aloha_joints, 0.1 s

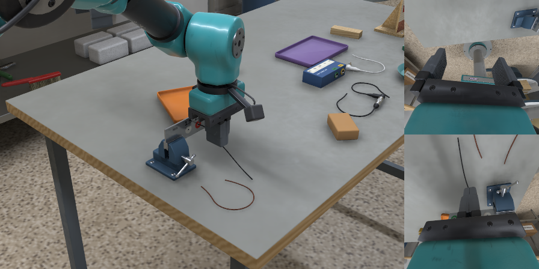R joints -20 62 74 -23 54 109, 738 -14 863, 1 0 -100, -96 -29 -1, 0. L joints -12 27 101 -23 58 26, 604 227 1051, 0 0 -100, 0 -100 0, 94. Camera 330 -703 1352, 41 75 -52, 87 -48 -1
[-0.217, 0.475, 1.763, -0.404, 1.021, 0.450, 1.00, -0.356, 1.074, 1.285, -0.410, 0.942, 1.897, 0.00]

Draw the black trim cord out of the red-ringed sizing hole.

[-0.217, 0.475, 1.763, -0.404, 1.021, 0.450, 1.00, -0.324, 1.065, 1.276, -0.412, 0.951, 1.863, 0.00]
